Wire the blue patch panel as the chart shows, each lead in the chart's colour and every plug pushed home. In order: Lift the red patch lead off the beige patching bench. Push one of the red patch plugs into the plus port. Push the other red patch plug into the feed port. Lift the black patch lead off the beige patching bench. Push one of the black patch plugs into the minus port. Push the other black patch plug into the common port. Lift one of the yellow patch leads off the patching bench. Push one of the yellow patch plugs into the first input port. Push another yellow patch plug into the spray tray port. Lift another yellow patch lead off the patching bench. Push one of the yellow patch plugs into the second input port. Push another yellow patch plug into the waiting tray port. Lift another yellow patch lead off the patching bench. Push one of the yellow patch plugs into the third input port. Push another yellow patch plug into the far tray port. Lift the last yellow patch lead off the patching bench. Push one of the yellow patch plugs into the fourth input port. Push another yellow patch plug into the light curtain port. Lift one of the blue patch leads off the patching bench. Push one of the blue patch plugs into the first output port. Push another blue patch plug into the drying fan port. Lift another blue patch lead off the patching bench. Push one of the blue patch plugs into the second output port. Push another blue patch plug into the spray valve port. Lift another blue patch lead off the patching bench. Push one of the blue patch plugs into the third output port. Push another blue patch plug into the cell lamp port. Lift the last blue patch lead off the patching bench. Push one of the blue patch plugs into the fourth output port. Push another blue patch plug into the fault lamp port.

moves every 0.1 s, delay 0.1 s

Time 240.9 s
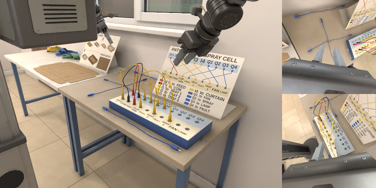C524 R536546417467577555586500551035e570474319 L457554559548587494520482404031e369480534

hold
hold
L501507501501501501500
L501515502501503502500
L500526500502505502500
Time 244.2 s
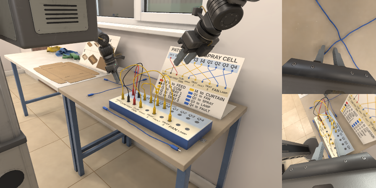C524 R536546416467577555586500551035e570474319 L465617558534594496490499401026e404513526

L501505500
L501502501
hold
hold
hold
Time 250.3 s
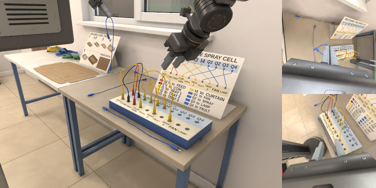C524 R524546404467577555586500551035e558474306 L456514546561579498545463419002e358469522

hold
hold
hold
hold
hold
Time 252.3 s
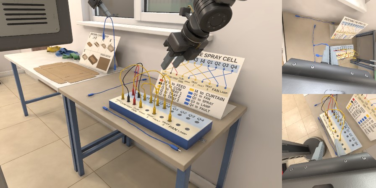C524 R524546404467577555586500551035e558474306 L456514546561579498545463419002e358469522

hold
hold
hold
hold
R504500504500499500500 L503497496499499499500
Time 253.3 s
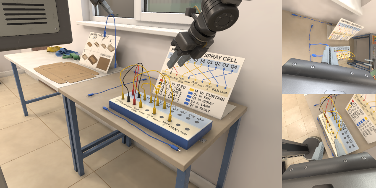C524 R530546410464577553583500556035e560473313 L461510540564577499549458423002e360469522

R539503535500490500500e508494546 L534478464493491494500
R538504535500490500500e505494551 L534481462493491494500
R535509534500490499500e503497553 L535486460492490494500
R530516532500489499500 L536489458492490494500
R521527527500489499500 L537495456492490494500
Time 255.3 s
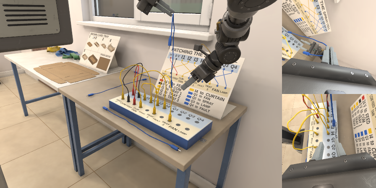C524 R547578442447577536557500582035e558489366 L535509453584551517552415497002e445474493

L509514472498498498500
L504512477499499499500
L501509484
L500506490
L499503495
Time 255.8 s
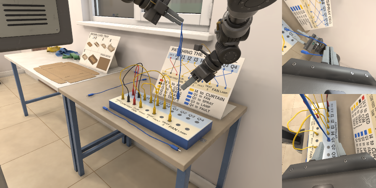C524 R547578442447577536557500582035e558489366 L538515441585549518550413501002e451477485

hold
hold
L500500500
hold
hold
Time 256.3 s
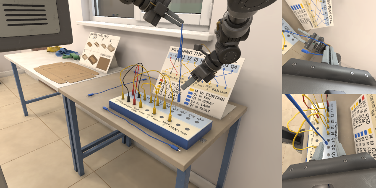C524 R547578442447577536557500582035e558489366 L538516440585549518550413500002e452478484

hold
hold
hold
hold
hold
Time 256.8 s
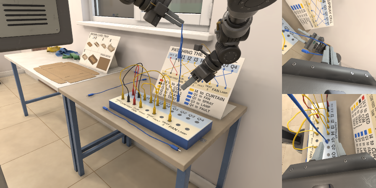C524 R547578442447577536557500582035e558489366 L538516440585549518550413500002e452478484

hold
hold
hold
hold
hold
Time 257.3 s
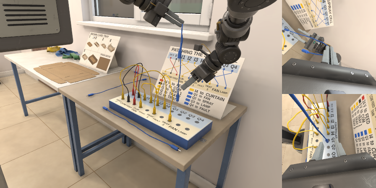C524 R547578442447577536557500582035e558489366 L538516440585549518550413500002e452478484

hold
hold
hold
hold
R499503499
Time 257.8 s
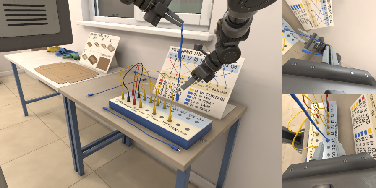C524 R547578442447577536557500582035e558489366 L538516440585549518550413500002e452478484

R497506498498500501500
R495511497497500501500
R493515498497500501500
R491519499497500500500
R490519502
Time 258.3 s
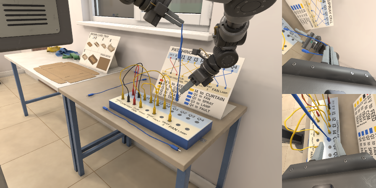C524 R545583441446577533557504582035e557491367 L538516440585549518550413500002e452478484

R490516504499500500500
R490514504
R493509504
R495506502
R498503502
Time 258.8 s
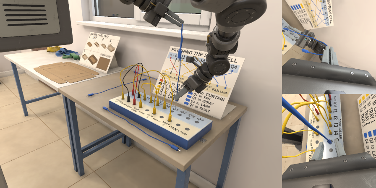C524 R541590443446578532556505582035e555497371 L538516440585549518550413500002e452478484

hold
hold
hold
R500499499500500500464
hold
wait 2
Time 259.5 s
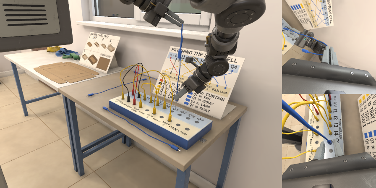C524 R541590443446578532556505582013e554497371 L538516440585549518550413500002e452478484

hold
hold
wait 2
R498502501 L498502500
R496504502502500499500 L496506501
R494508503503500499500 L493512502
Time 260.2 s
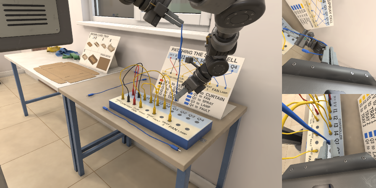C524 R540591443447578533556504582011e554498371 L538517440585549518550413500002e452479485

R493511503504500498500e499506497 L491516503
R493515503 L489521503
R494516502503500499500 L487524504
R497516502 L486527504
R499514501 L486526504e490513508
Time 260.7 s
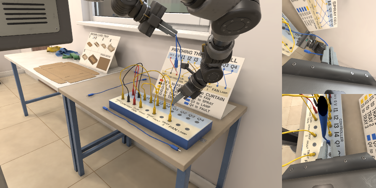C524 R537598444448577536556499583011e553502371 L533526442585549518550413500002e449484487

R500512501 L487523503
R499511499 L489519503
R500509499 L492514502
R500509500 L495509501
R500509500 L497505500
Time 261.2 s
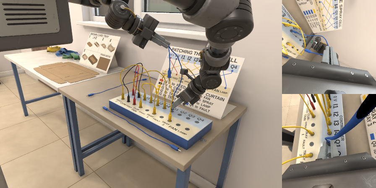C524 R537603444448577537556498583011e551506372 L527536443585549518550413500002e445490491

R500509500
R500509500
R500508500
hold
L501500501
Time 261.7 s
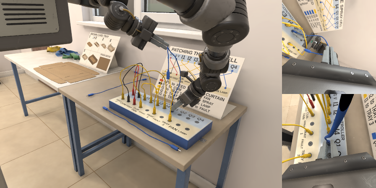C524 R537605444447576537556498583011e550508373 L527537443585549518550413500002e444491492

hold
hold
hold
hold
L502501501
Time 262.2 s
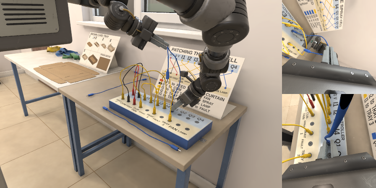C524 R537605444447577537556498583011e550508373 L527537443585549518550413500002e444491492

hold
L502501501
hold
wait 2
R500503500
R500501500500500499515
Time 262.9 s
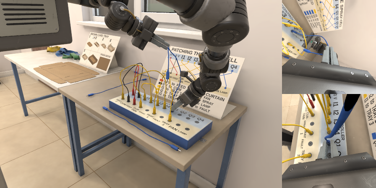C524 R537605444447577537556498583011e550508373 L527537443585549518550413500002e444491492

hold
hold
hold
hold
hold
hold
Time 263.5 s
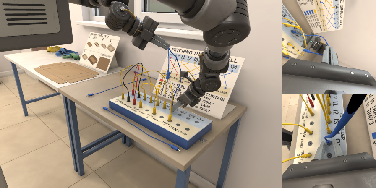C524 R537605444448577537556498583026e550508373 L528537443585549518550413500002e444491492

hold
R502496498
R505491496500500500504
R511483492
R516476488
R522467484
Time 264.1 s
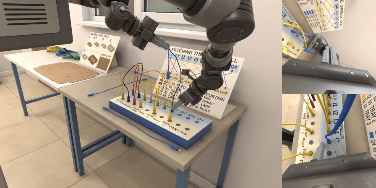C524 R539602443448577537556498583030e552506371 L528537443585549518550413500002e444491492

R525461482500501500504
R526455482499502500500
R524451483499503501500e512462475
R520446486500506501500
R515445488500508501500
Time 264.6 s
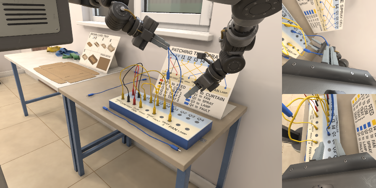C524 R551581435449577538559498581034e559490359 L528537443585549518550413500002e444491492

R508446490500511500500
R501448491500514500505
R491456488500517501500
R481464485500518501500e500486452
R472476480500519501500e497493452
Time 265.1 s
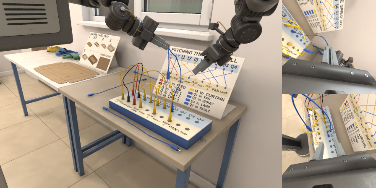C524 R554555429459577549575498566034e563476339 L528537443585549518550413500002e444491492

R465484480500520501497e496498456
R461491482500520501500e495502466
R460495487500520501500
R464497494500518501500
R469499500500515501500
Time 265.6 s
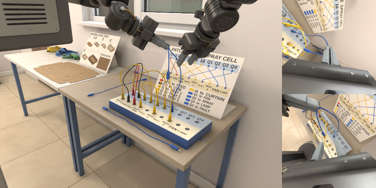C524 R535547419480577561594499533036e561475319 L528537443585549518550413500002e444491492

R479499504500511501500
R486499505500507501500 L500500501
R494499503
R498500501500501500500
hold
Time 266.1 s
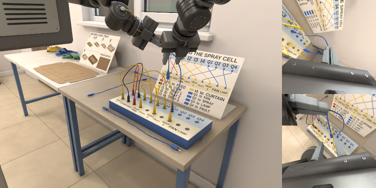C524 R527547421488577563598500519036e562476323 L528537443585549518550413500002e444491492

hold
hold
R500503503499500500500
R501507506498500500500
R502513510497500500500
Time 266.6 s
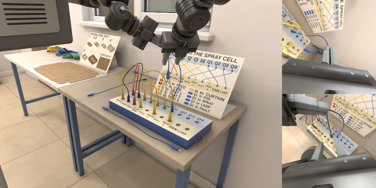C524 R528548422488577562598500519036e562476325 L527537443585549518550413500002e444491492

R503517514496500500500
R502521517496500500500
R500523518496500501500e501508529
R498522516e500508525
R498517513499500500500
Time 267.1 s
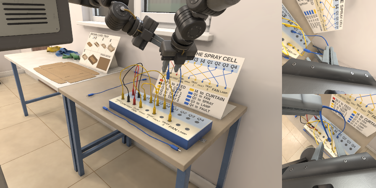C524 R528557429487581557598503519036e563479335 L528537443585549518550413500002e444491492

R498512508
R499508505
hold
R500501501
hold
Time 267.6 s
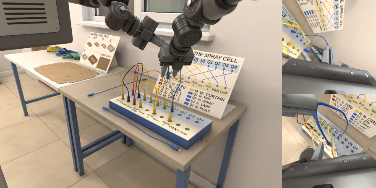C524 R528562433487581557598502519036e563482341 L528537443585549518550413500002e444491492

R499500500
hold
hold
R500500500500500500464
hold
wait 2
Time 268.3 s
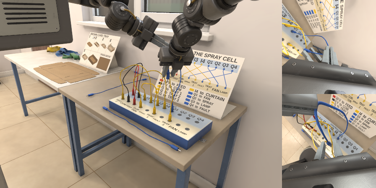C524 R528562433487581557598502519018e563482341 L528537443585549518550413500002e444491492

hold
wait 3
L500500500500500500528
hold
hold
hold
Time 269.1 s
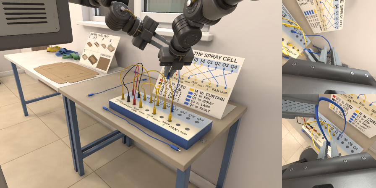C524 R528562433487581557598502519011e563482341 L528537443585549518550413500021e444491492

hold
hold
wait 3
L499499500
L498499499
hold
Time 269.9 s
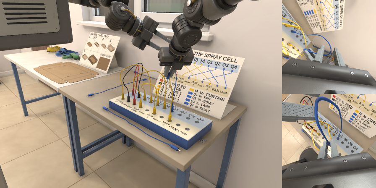C524 R528562433487581557598502519011e563482341 L528537443585549518550413500030e444491492

hold
hold
R496500494 L499499499501501501500
R492502488500499500500 L497499499501504502500
R485504477501498500500 L495497497502508503500
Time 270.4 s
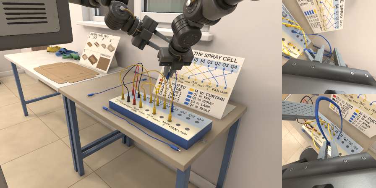C524 R526562430487581557598502519011e563483339 L527537443585550517551414499030e444490492

R480507468501497500500 L493497497503511505500
R479513461502496500500 L492496497504514506500
R482521459502495500500e495517461 L492495498504516507500
R491530462503495500500e492520460 L493494499504517508500
R501537468503494500500 L494494500504517508500
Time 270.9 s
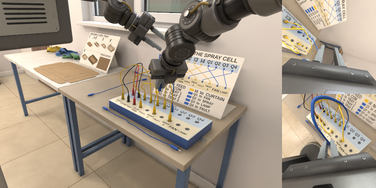C524 R518569414484580558597501525011e562488326 L523535442582557502557420482030e440484498

R512543477503494500500 L495494503504517507500e487483513
R519542487503494500500 L496494504504517507500e488481510
R524538498502495500500 L496494506504517508500e490482508
R526531508501497500500 L496494506504517508500e492485506
R526523516 L496494506503515507500e495485504
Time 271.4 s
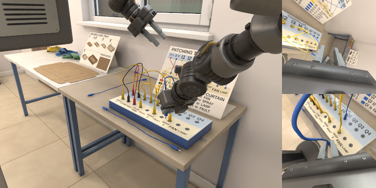C524 R526589406478577560594500535011e558498316 L521532443571568484558430459030e434475503

R526517521500499500500 L498494505503512505500e497488502
R523512522 L498497503502508503500e498492501
R519509519 L499498502501505502500
R514506515
R510503510 L500499500500501501500
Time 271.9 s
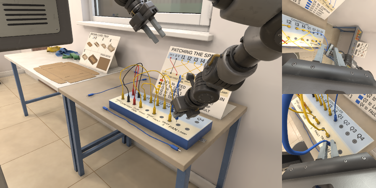C524 R537597416477577560593501536011e559502326 L520530445563574475555435447030e432470504

hold
R501500501
hold
hold
R500500500
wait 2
R500501500
R500503500
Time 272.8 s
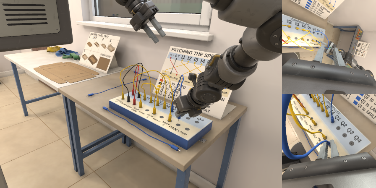C524 R539598418477577560593500536011e559503329 L520530445562574475555436447030e432470504

R500505500
R499507500
R499509500
R499510499
R500510499
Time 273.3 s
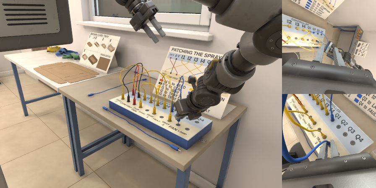C524 R539602418477577560593501536011e558505330 L520530445562574475555436447030e432470504

R500510500
R500510500
R500510500
R500509500 L500500501
R500508500
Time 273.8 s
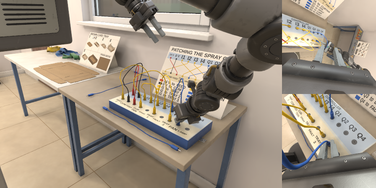C524 R539605418477576560593500536011e557507330 L520530445563574475555436447030e432470504

R500506500
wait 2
R500503500
R500502500499500500515
R500501500
hold
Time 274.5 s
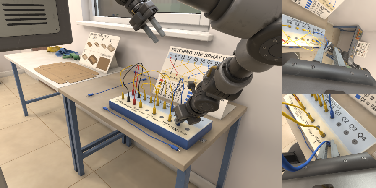C524 R539605418477577560593501536026e557508331 L520530445562574475555436447030e432470504

hold
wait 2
R500500500
hold
hold
R501496497 L495501504501500500500
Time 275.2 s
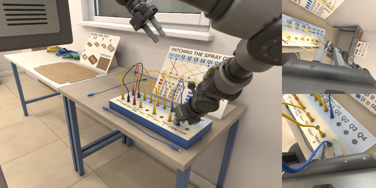C524 R539605418477577560593501536026e557508331 L520530445562574475555436447030e432470504

R502492493 L490503510501500501500
R505484488e503486486 L482506520502500502500
R506477483e504480481 L475509528503500504500
R508469478e503475472 L468511536504500505500
R509462474500499500500e501472466 L464513541504499506500
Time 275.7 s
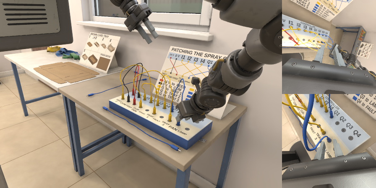C524 R542596411477577560593500536026e559500323 L510534456559578479558441444030e423469510

R509456474500497500500e500468467 L462513543504499506500
R508453477500495500500 L461513543504500506500
R507450482500494500500 L461513544505500506500
R506447487500492500500 L462513544505499506500
R506446494500489500500 L462513544505499506500
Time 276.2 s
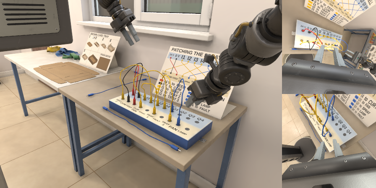C524 R546575401473577558591500542026e558488309 L493539476552584485564450441030e407469518

R508448502500488500500 L462513543504500506500
R513454513500487501500 L462514543504500506500e464499508
R519462523499487501500 L462515544504499506500e466499506
R524473533499487500500 L462516544504499506500e468498504
R526484539500487500500e512485557 L463518543504500507500e473502502
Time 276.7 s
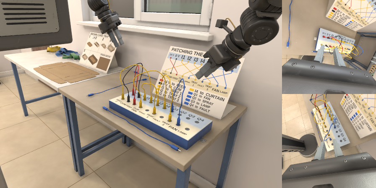C524 R552552405462577552580500560026e559477311 L473546498543590492569461439030e389469522

R526496543500487500500 L464522541504500508500e478505502
R524506543500488500500 L465527538504500509500e485507501
R516522536500488500500 L468534534504500510500
R508533529500489499503 L471539531504501510500
R497542522500490499500 L476544525503501511500
